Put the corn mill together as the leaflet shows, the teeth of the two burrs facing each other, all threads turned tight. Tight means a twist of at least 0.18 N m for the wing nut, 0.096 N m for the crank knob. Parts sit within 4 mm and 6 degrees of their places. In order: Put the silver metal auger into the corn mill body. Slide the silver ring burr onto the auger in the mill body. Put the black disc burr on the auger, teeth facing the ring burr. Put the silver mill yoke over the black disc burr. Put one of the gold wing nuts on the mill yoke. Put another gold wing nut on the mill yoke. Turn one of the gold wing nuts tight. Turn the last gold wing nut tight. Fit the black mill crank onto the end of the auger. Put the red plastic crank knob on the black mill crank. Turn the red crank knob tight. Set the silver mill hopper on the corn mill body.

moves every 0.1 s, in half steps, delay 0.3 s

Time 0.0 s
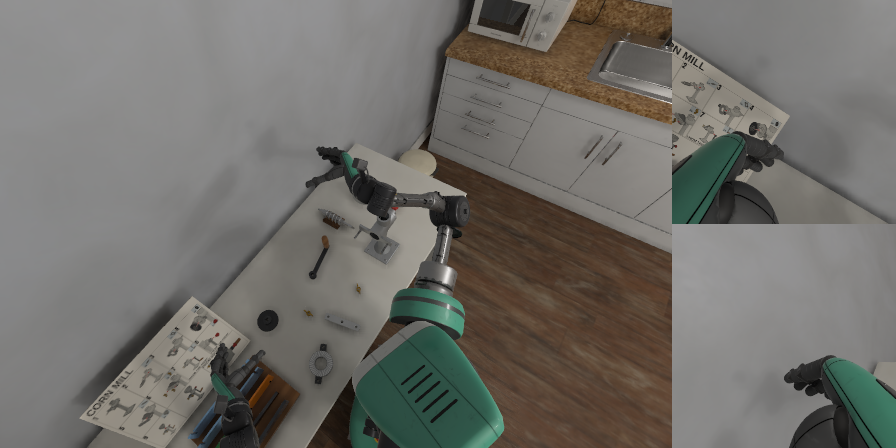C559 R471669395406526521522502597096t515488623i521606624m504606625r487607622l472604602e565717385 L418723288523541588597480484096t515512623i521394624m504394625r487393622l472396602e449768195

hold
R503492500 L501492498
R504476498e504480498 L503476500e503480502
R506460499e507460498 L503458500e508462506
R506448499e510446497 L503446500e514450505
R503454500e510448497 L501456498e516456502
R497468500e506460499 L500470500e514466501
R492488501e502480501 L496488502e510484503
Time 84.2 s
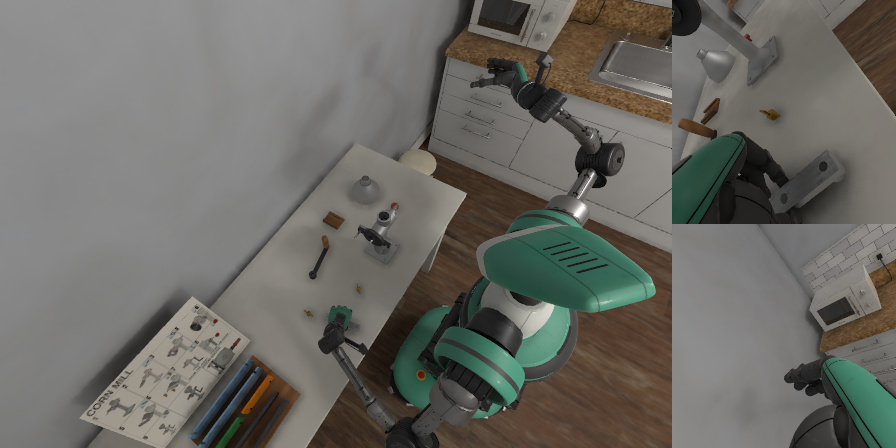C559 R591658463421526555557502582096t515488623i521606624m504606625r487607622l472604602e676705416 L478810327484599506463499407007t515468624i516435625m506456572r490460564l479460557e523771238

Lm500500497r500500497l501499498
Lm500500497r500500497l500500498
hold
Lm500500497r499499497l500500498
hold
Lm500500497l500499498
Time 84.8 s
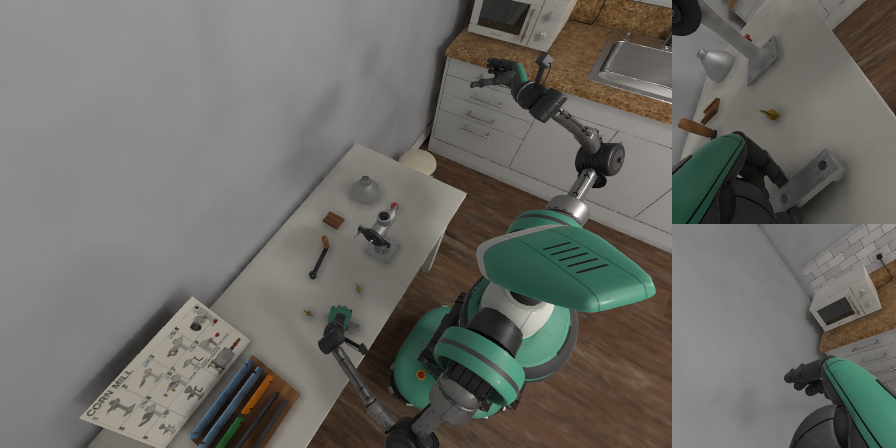C559 R591658463421526555557502582096t515488623i521606624m504606625r487607622l472604602e676705416 L478810327484599506463499407007t516468624i515436625m507456567r491460559l479460554e523771238

L502498501
Lt503468485m500499498r500499499l500499499
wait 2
L500474500t503469486r500498499
L501450498503500500500
L505434496510506500500
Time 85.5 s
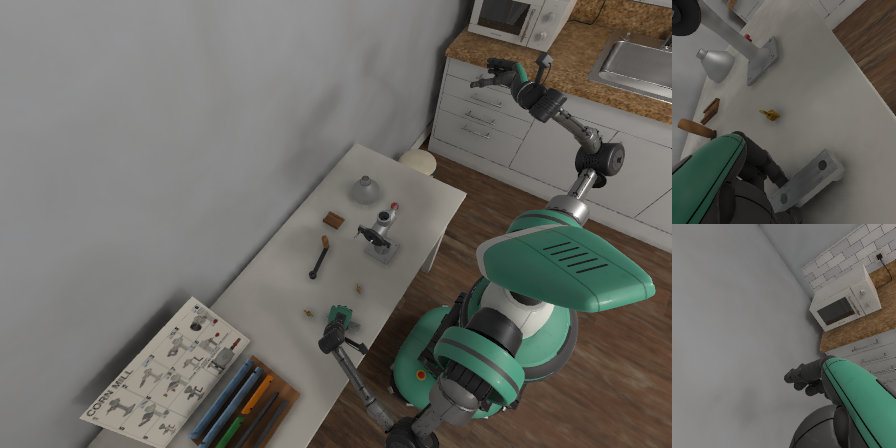C559 R591658463421526555557502582096t515488623i521606624m504606625r487607622l472604602e676705416 L478810327484599506463499407007t516468624i515435625m507455563r490459557l478459551e523771238

L516436495521514498500
L520442493527518497500
L520450493531520498500
L518456496532520497500
L516458499534520495500
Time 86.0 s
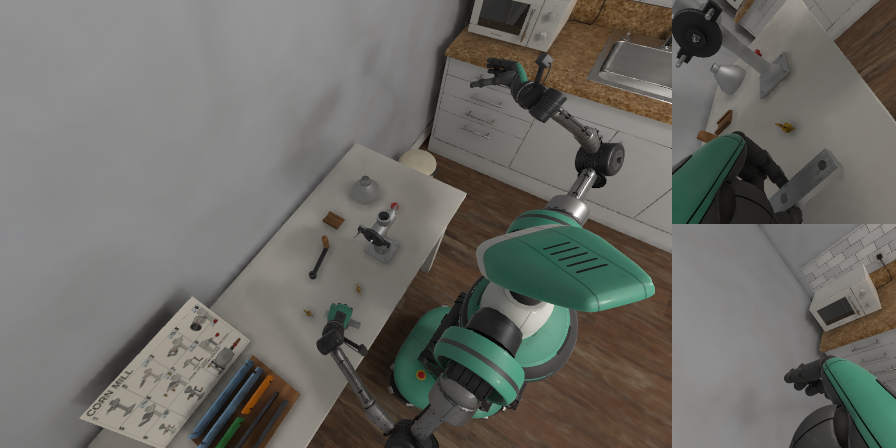C559 R591658463421526555557502582096t515488623i521606624m504606625r487607622l472604602e676705416 L479800327485598513459506409007t516468624i515435625m507455562r490457556l478458551e523770236

L513458502532520494500
L514460505532520494500
L512462507532520494500
L510462510534520495500
L509464514533518492500
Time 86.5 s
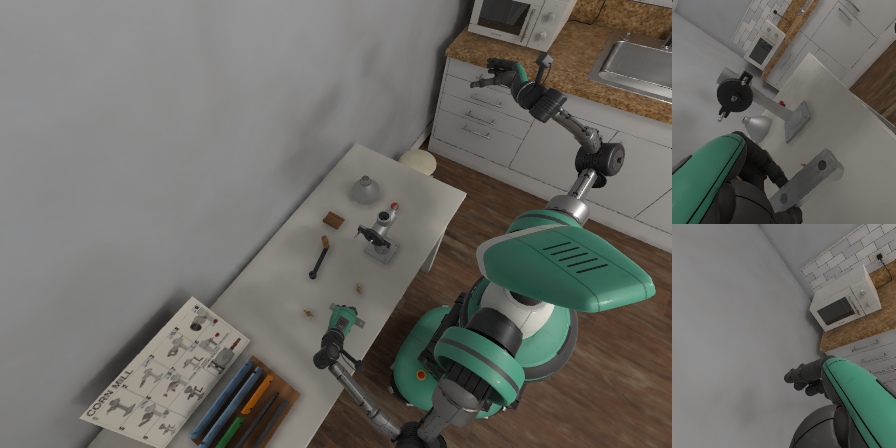C559 R591658463421526555557502582096t515488623i521606624m504606625r487607622l472604602e676705416 L484788327493591542446531422008t516468624i515435625m507455562r490457556l478458551e528773235

L507464518533518492500
L506466522532518491500
L505468526533518489500
L505472531532516487500
L501472536534514485500
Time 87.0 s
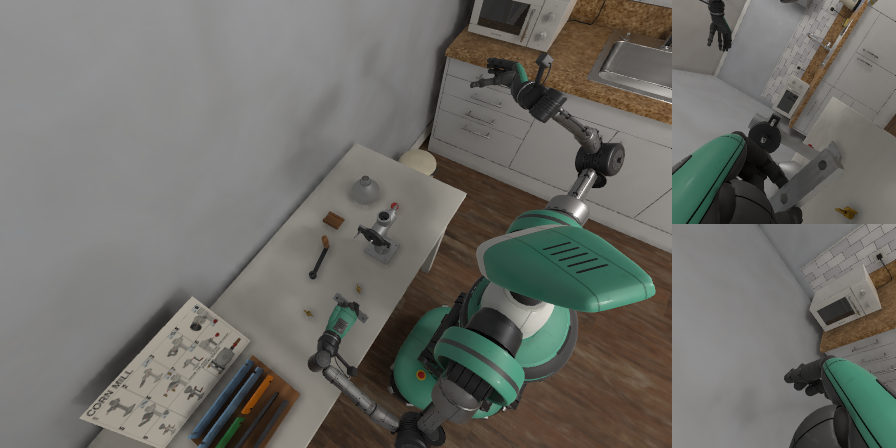C559 R591658463421526555557502582096t515488623i521606624m504606625r487607622l472604602e676705416 L487778331507575566437555444008t516468624i515435625m507455562r490457556l478458551e529777241

L501474543532514484500
L500476547530514483500
L501482553530512480500
L503484557528510476500
L504486562526506472500
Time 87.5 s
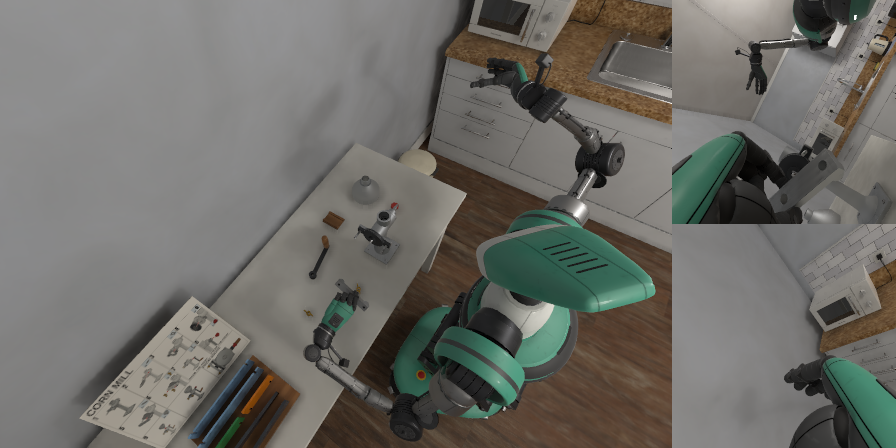C559 R591658463421526555557502582096t515488623i521606624m504606625r487607622l472604602e676705416 L488770340525552582440574472008t516468624i515436625m507455562r490457556l478458551e526782254

L506488566523504469500
L509494569518502469500
L514498568515502466500
L521502565510500463500e523512539
L526504562506498462500e524512518
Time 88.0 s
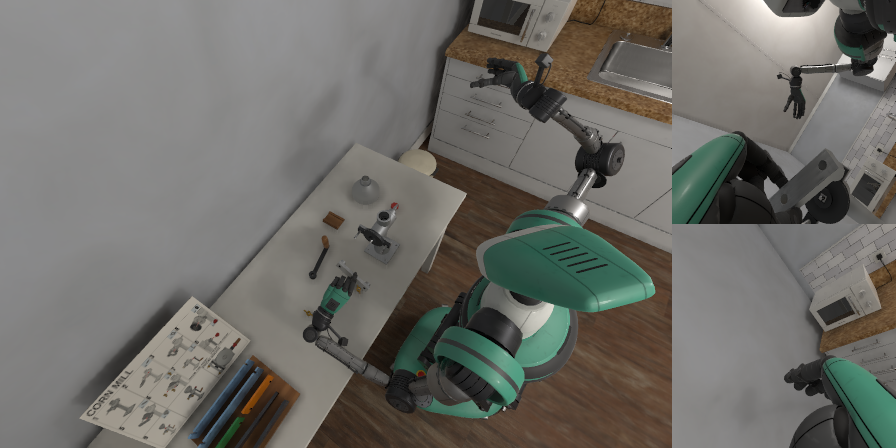C559 R591658463421526555557502582096t515488623i521606624m504606625r487607622l472604602e676705416 L490766355540524588457590495008t516468624i515436625m507455562r490457556l478458551e526785271

L531506555503496462500e532514511
L532506548501496466500
L523504529499498477500
hold
L502498501
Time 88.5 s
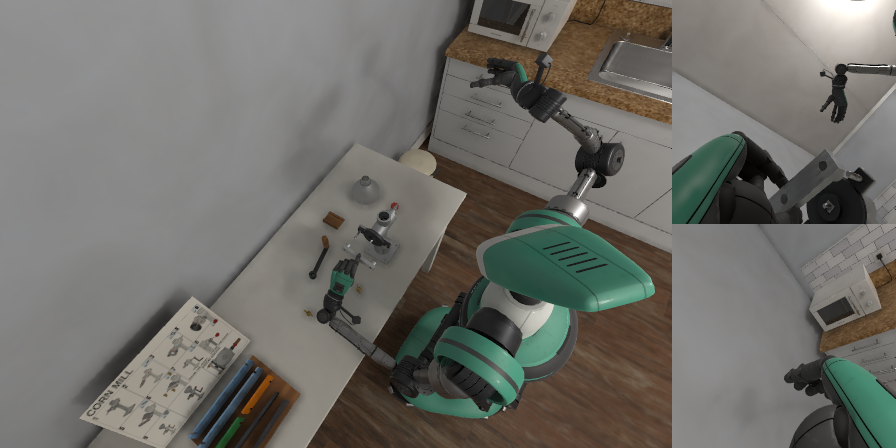C559 R591658463421526555557502582096t515488623i521606624m504606625r487607622l472604602e676705416 L495766371544504590487599502008t516468624i515436625m507455562r490457556l478458551e532788280

Lt502468485
hold
L502498501501500498500
L505500504505500496500
L507502508506500495500
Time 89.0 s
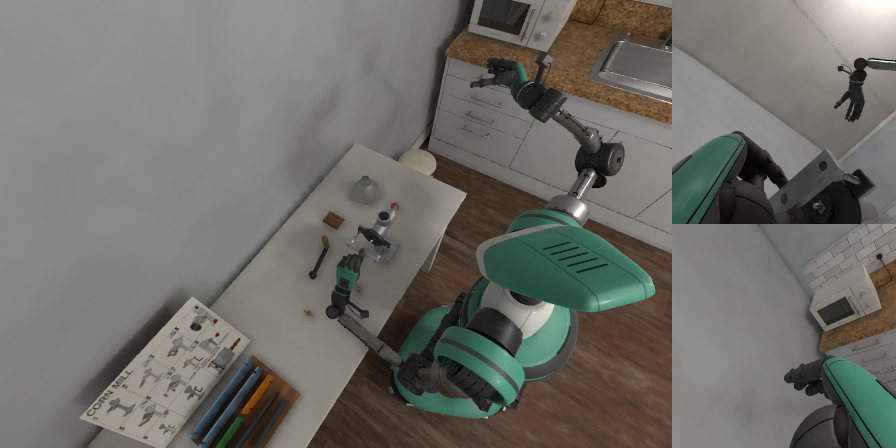C559 R591658463421526555557502582096t515488623i521606624m504606625r487607622l472604602e676705416 L498766375544500590497600501008t515468624i515436625m507455562r490457556l478458551e536789282

L507504510505500496500
L507502510504500495500
L507500510
L508500509
L508498509
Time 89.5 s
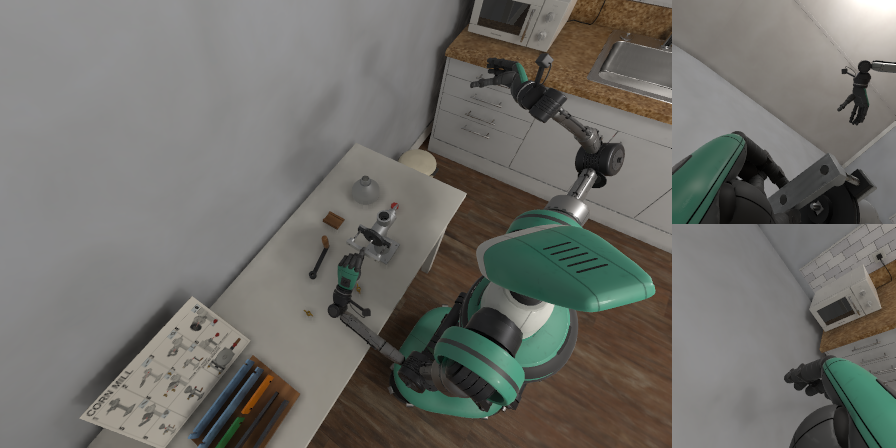C559 R591658463421526555557502582096t515488623i521606624m504606625r487607622l472604602e676705416 L499767377544496590500600504008t513468624i515436625m507455562r490457556l478458551e538789284

L510498513
L502498501
Lt506468486
hold
L502498501
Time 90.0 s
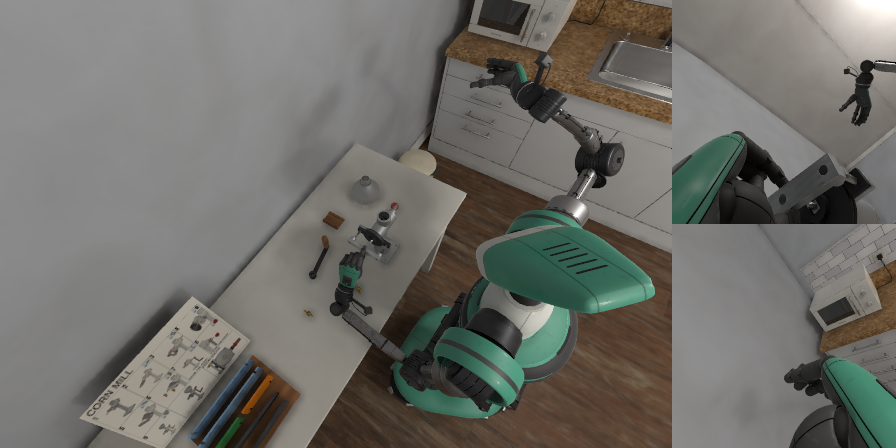C559 R590658462421526555557502582096t515488623i521606624m504606625r487607622l472604602e676705416 L500767378543494590502600506008t513468624i515436625m507455562r490457556l478458551e539790285

hold
hold
L502500497496502492500
L502500494492504484500
hold
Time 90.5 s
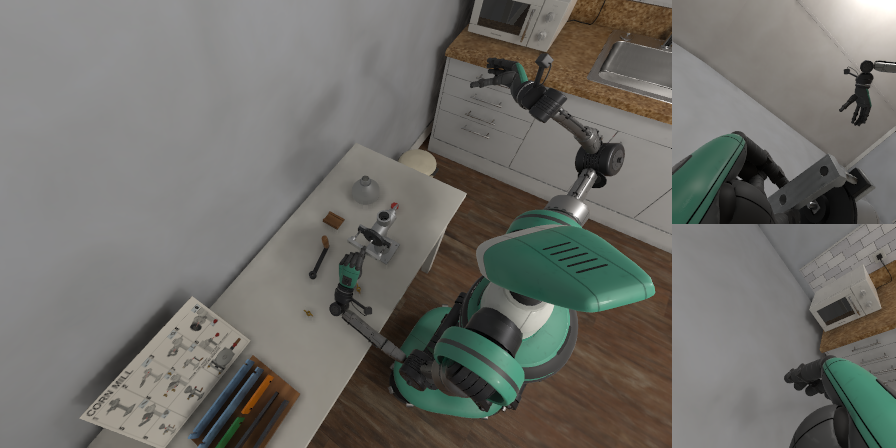C559 R591658463421526555557502582096t515488623i521606624m504606625r487607622l472604602e676705416 L500767378543494590502600505008t513468624i515436625m507455562r490457556l478458551e539790285

L500496497499500494500
hold
Lt506467485
hold
hold
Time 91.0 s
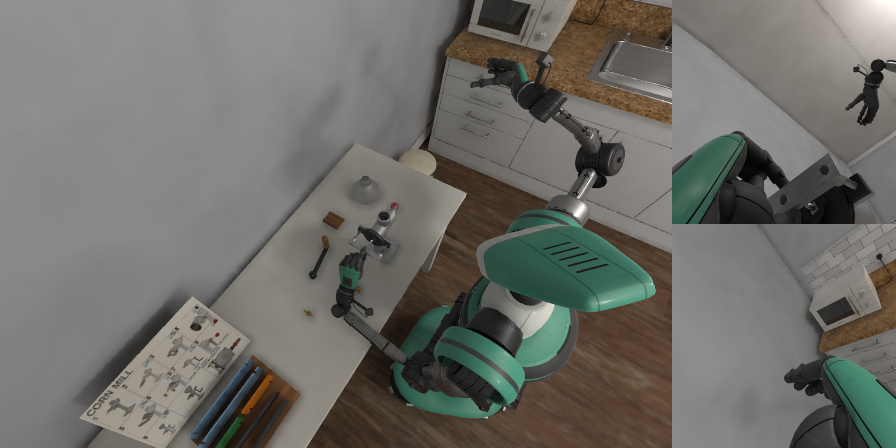C559 R591658463421526555557502582096t515488623i521606624m504606625r487607622l472604602e676705416 L500767377545495589509600502008t514468624i515436625m507455562r490457556l478458551e540790283

L501498498
hold
hold
hold
L502498501499500502500
L505498504499498504500
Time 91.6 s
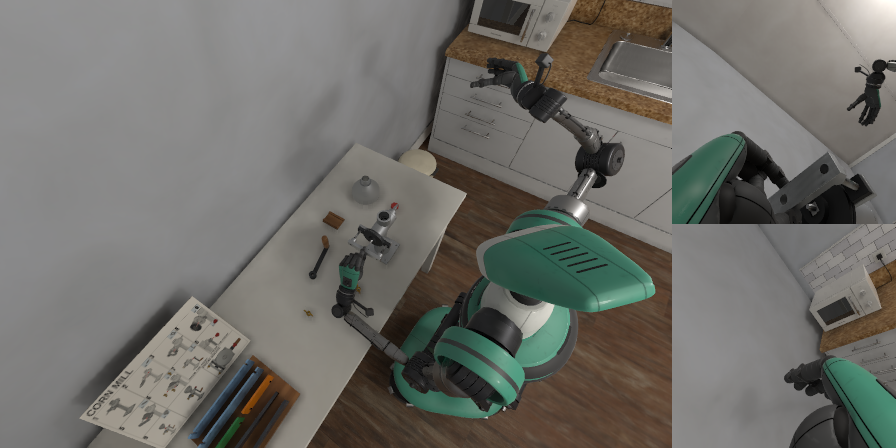C559 R591658463421526555557502582096t515488623i521606624m504606625r487607622l472604602e676705416 L500767377544494590509600502008t514468624i515436625m507455562r490457556l478458551e540790283

L507498508500498507500
L507498510500498507500
L509498512
L507498510500502500500
L507498510
L507498510500502500500
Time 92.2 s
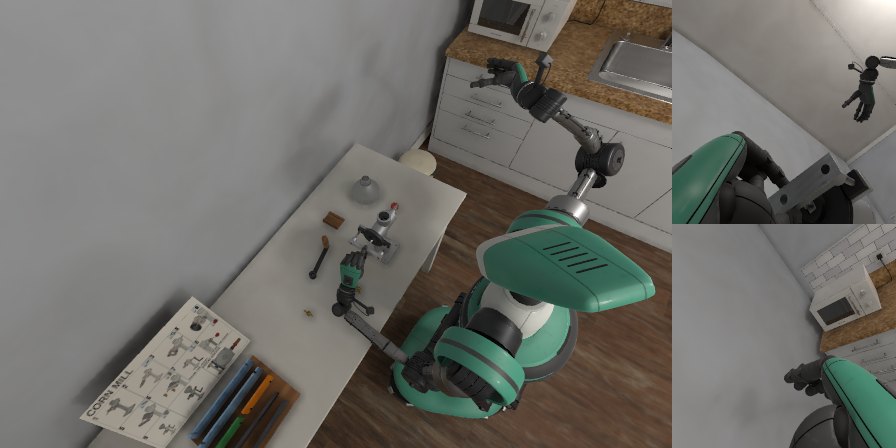C559 R591658463421526555557502582096t515488623i521606624m504606625r487607622l472604602e676705416 L501767378543497590505600501008t514468624i515436625m507455562r490457556l478458551e540790283

L507498510
L507498510
L507498510
L507498510
L507498510
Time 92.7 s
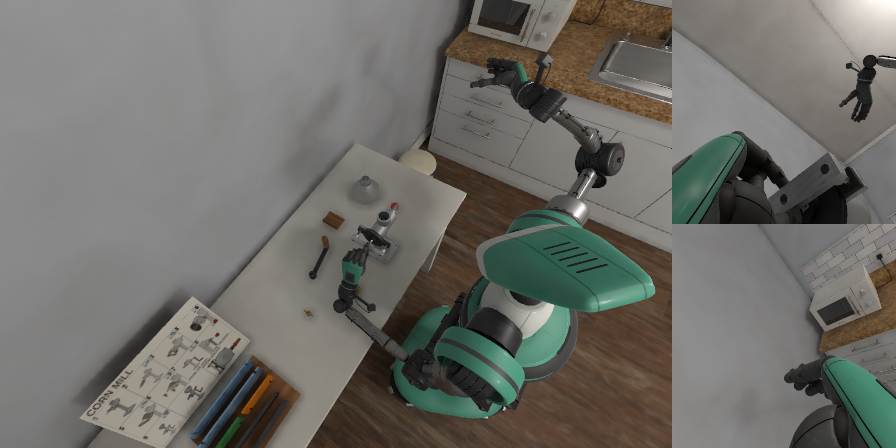C559 R591658463421526555557502582096t515488623i521606624m504606625r487607622l472604602e676705416 L503767381544497590505600501008t514468624i515436625m507455562r490457556l478458551e541790285

L507500510t507467485i506531486
L507500510
L508500509
L508498509
L508498509
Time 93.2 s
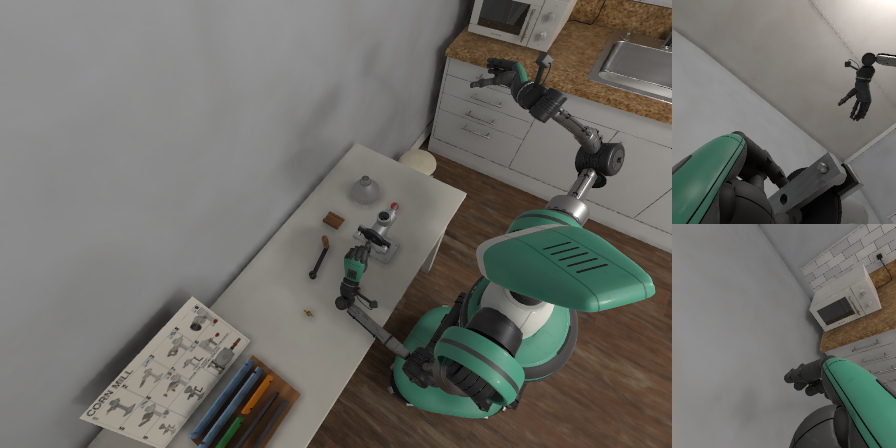C559 R591658463421526555557502582096t515488623i521606624m504606625r487607622l472604602e676705416 L505767384544496590505600501008t515468624i515436625m507455562r490457556l478458551e541790287

L507498508
L500498500
hold
hold
hold
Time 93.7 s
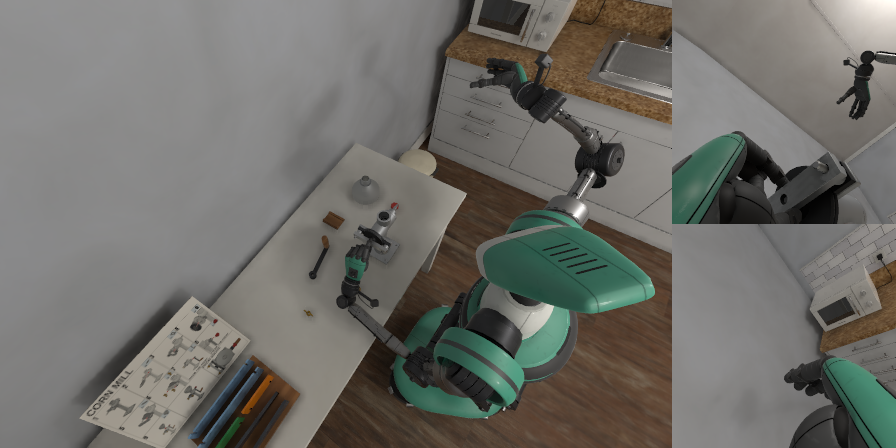C559 R590658462421526555557502582096t515488623i521606624m504606625r487607622l472604602e676705416 L506767385544497590505600501008t515468624i515436625m507455562r490457556l478458551e542790287

hold
hold
L502500501t503481494i503518494
Lt500498500i500502500
Lt500501500i500499500
Lt500501500i500499500
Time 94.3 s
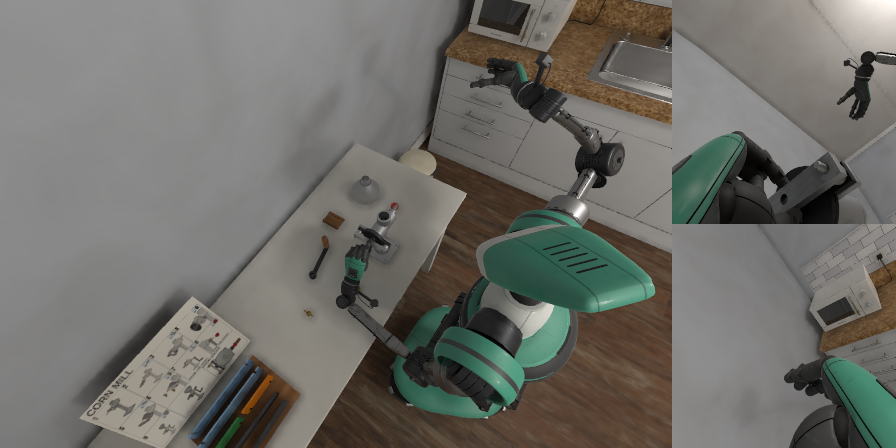C559 R591658463421526555557502582096t515488623i521606624m504606625r487607622l472604602e676705416 L506767385544497590505600501008t515468624i515436625m507455562r490457556l478458551e542790287

Lt501501500i500498500
Lt501502500i500498500
Lt501509500i500493500m500501504r500501502l500501502
Lt501510500m500502507r500502506l500502505
Li500496500m500502508r500502504l500501504
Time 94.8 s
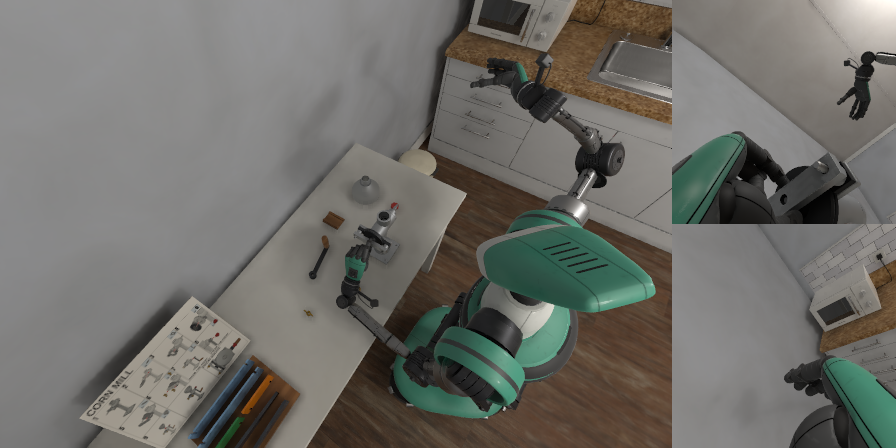C559 R591658463421526555557502582096t515488623i521606624m504606625r487607622l472604602e676705416 L506767385544497590505600501012t514471624i515433625m507455562r490457556l478458551e542790287

Lt500502500m500500506r500503504
Li500501500m500499505r500502504l500500502
Lt500498500
hold
Lr500500502l501500502
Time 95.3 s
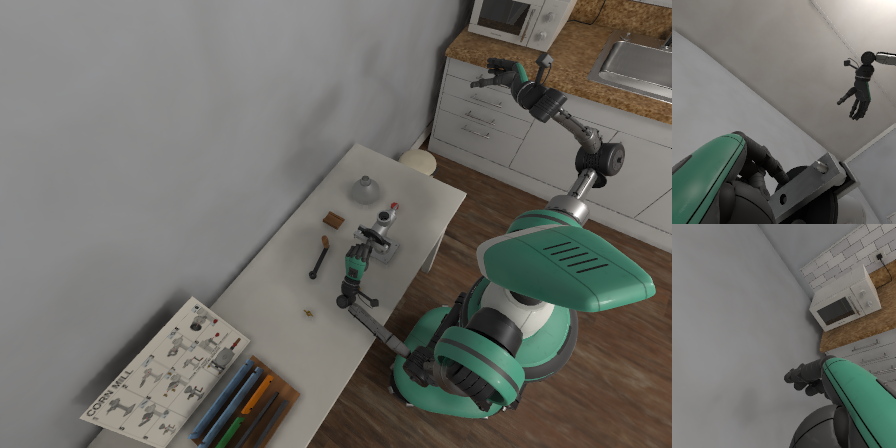C559 R591658463421526555557502582096t515488623i521606624m504606625r487607622l472604602e676705416 L506767385544497590505600501023t515480624i515427625m507457571r490459561l478460555e542790287

hold
L500500497t500499500i500502500m499500501r500499502l501501503
L490500480t500496500i500505500
L478500459
L463500433t500496500i500505500
L453502418499500502500t500496500
L455500427488500509500t499499500
